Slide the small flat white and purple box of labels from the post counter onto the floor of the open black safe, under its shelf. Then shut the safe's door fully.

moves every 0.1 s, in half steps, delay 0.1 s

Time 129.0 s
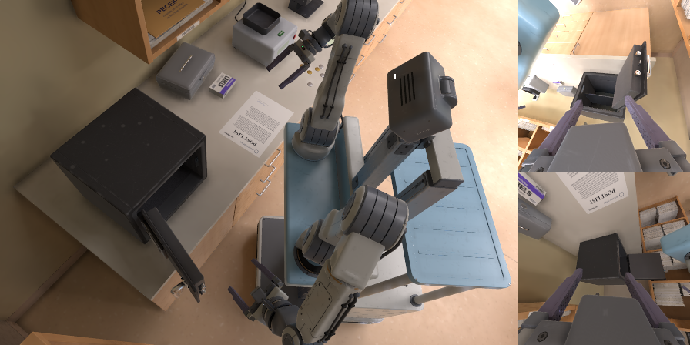C562 R535720461431561462545495411080e572631432 L512724296457567561438527427080e560627302

hold
R500494500 L500494500
R500480500e500482498 L500480500e500482502
R500462500e500464498 L500462500e500464502
R500448500e500448500 L500448500e500448500
R500444500e500444502 L500444500e500444498
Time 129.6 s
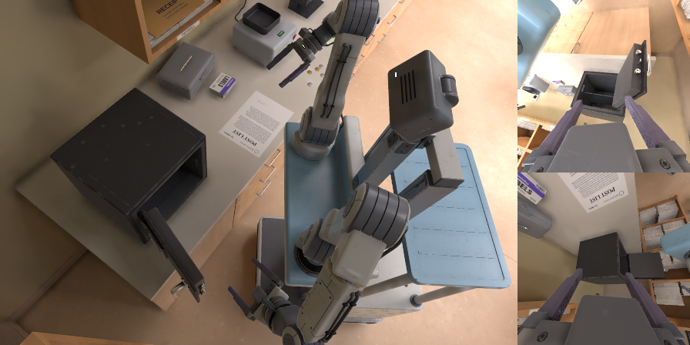C562 R535717461431561462545495411080e571629432 L512721296457567561438527427080e560625302

R500452500e501448504 L500452500e497448494
R500468500e501464504 L500468500e497464494
hold
R500496500 L500496500
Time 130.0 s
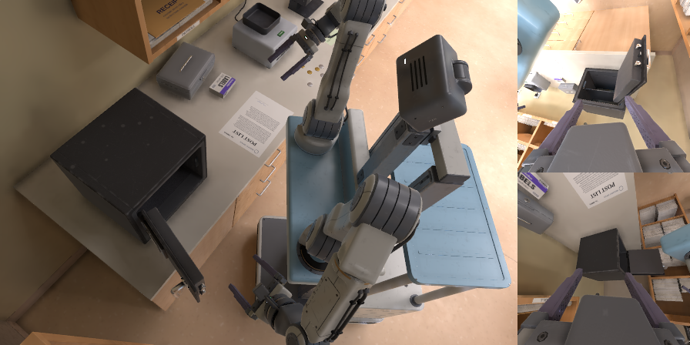C562 R535709461431561462545495411080e572620432 L512713296457567561438527427080e560617302

hold
hold
R497506505504500499500 L497508496494508501500
R491516509508498497500 L495520493486518500460
R482536517515498494500 L490544487472536500500
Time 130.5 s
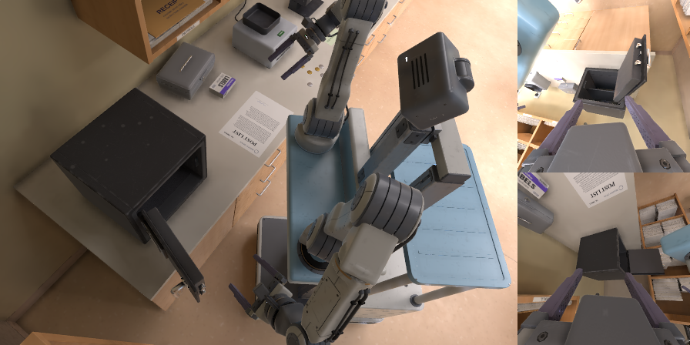C562 R535708461431562462545495411080e572619432 L512713296457567561437526427080e560616302

R472554526523496491500 L487562480460552500500
R463574536530496485500 L482578472449566499500
R458586543536494483500 L477586467443574500500
R454592547538494482500 L472590464441578501500
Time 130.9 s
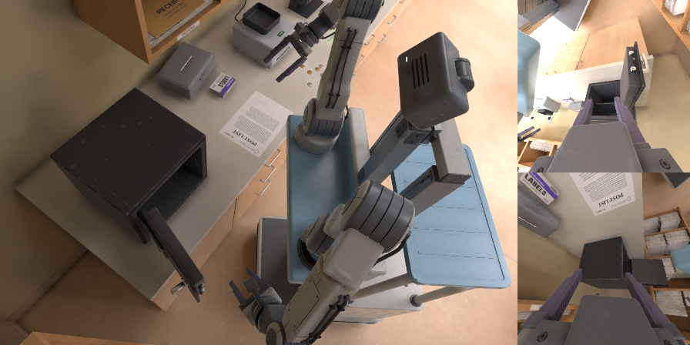C562 R530718466436570469547504412080e568620435 L510723292475580554417512445040e553618297

R455592549539494480500 L470590460442580503500
R453592551539494480500 L467590456442582505500
R453592551541494478500 L467590454442584507500
R453592553541492476500 L464590451443588509500
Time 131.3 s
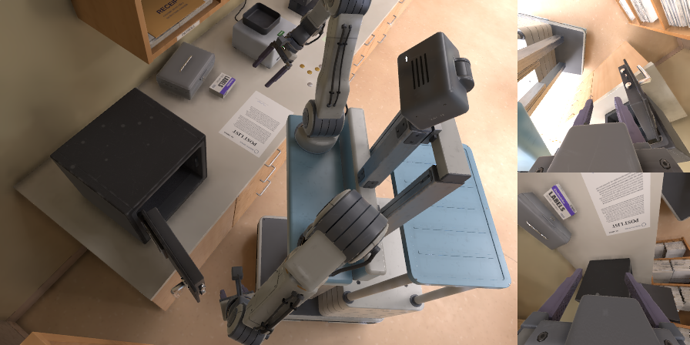C562 R523731473444581481551516416080e564622439 L505737287493593535402500480040e544620295

R453592553541492474500 L460590451445590510500
R454590555540492472500 L454590452449596514500
R454588555540492472500 L447586455454600515500
R459580553536492470500 L444576464464598517500
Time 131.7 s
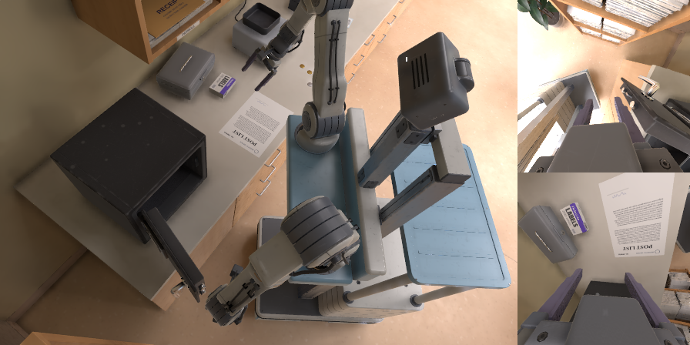C562 R515747482456590498558527423080e555627446 L499751279499600506405497531040e532625294

R463572548534492471500 L442566474472592518500
R466562543530494473500 L444558480481584519500
R469552537527494476500 L451548485487574518500
R472546532521496479500 L456538490492564517500
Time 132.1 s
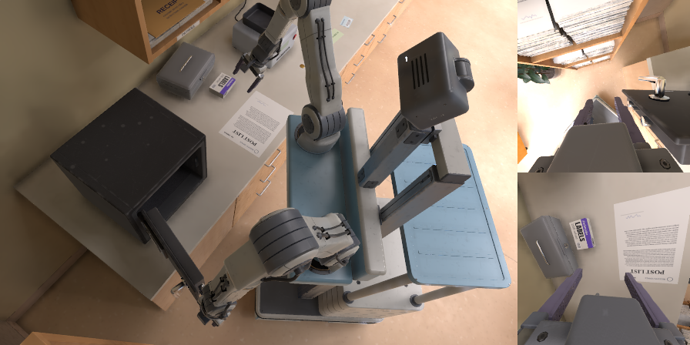C562 R509759490471595515566531432080e543633451 L490763273488599492435499576040e521632291

R476540530519496479500 L461532496496558515500
R473544534521496477500 L459532498500562516500
R464554544526494470500 L452540503503578518500
R455566551531492461500 L447546508506592523500
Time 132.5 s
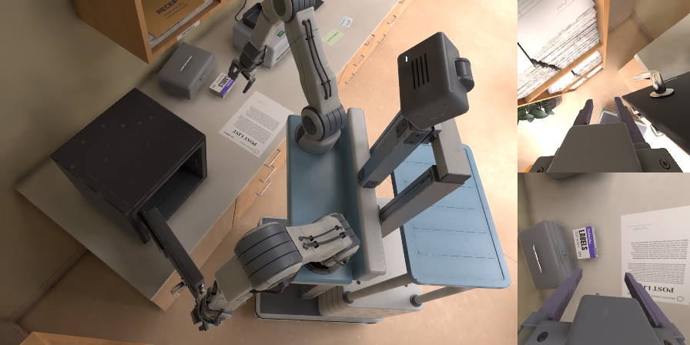C562 R505767495483595525572530437080e534640454 L483770273476597494466497594040e516637286

R452572556534492455500 L444548518506602525500
R449572554533492453500 L449546524508606527500
R449568554533494453500 L454544531510606527500
R451564552531494453500 L461542534512606527500
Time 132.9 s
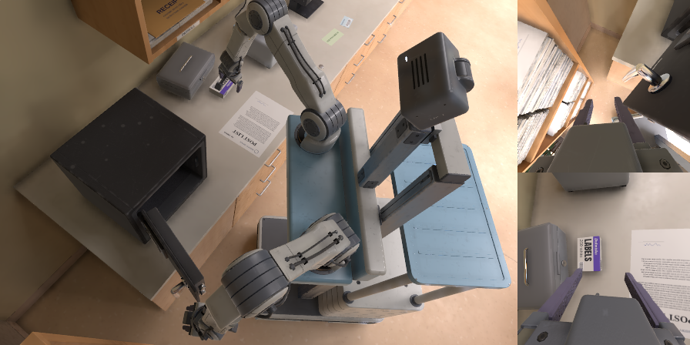C562 R497778504503591542581522445080e518654455 L474777275465593513519493598040e511647277

R452558546529494453500 L467542537512606527500
R458552541526494458500 L473538536512606525500
R464542532523496464500 L481536535511602523500
R471534524518496471500 L488530530511592517500
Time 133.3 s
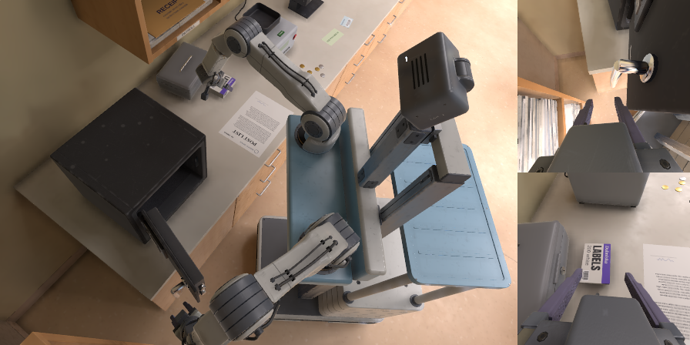C562 R489789512526578557587507451080e502679453 L467785281469585543577495564040e505663268

R480522517513498480500 L495522523508572513500
R487514510508498487500 L498514514505548507500
L499508508503526504500
hold
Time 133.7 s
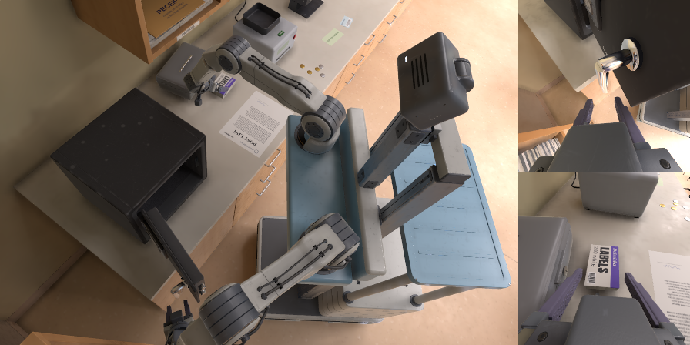C562 R486793515534570563588500452080e500688451 L466788285483581556595499531040e502670267

hold
R500500502
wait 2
R500506502
R502514502
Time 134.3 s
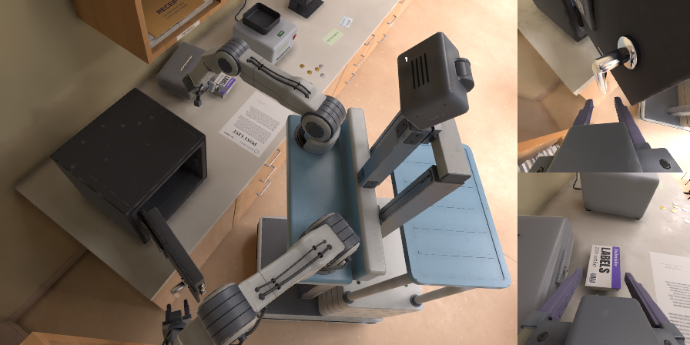C562 R485793515534569564588500453080e499689451 L466789285485581557596500526040e502671268

R503528504
R505540503
R505544505
R505542505
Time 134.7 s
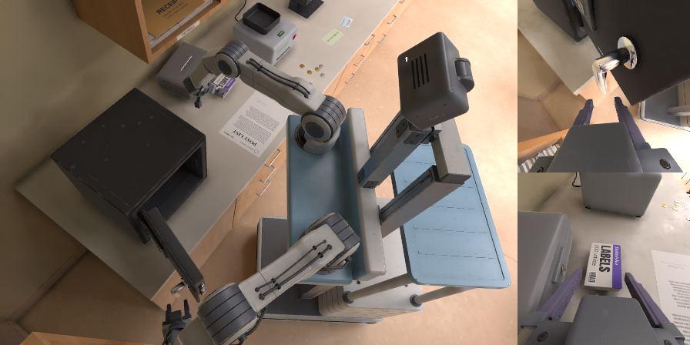C562 R486797516534569563588500453080e499693452 L466789285485581557596500526040e502671268

R503534506
R503526504
R500516502
hold
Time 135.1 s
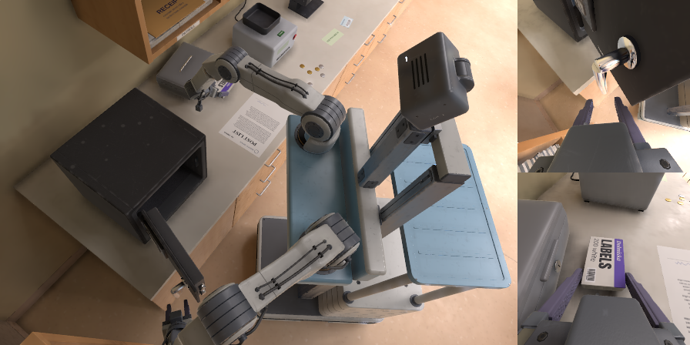C562 R486803517534569563588500453080e500699452 L466789285485581557596500526040e502671268

hold
hold
R500500500500500500496
hold
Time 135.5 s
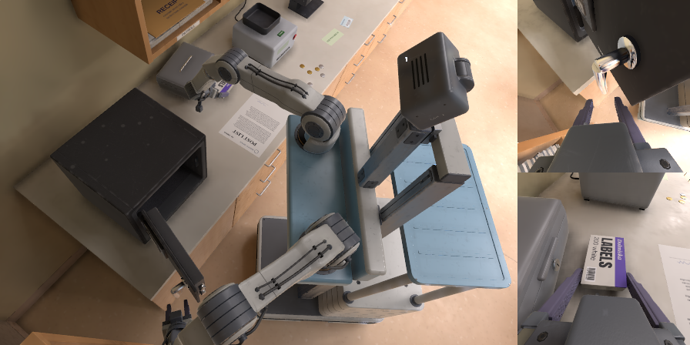C562 R486804517534569564588500453080e500700452 L466789285485581557596500526040e502671268

R500500500500500500496
hold
R500500500500500500496
hold
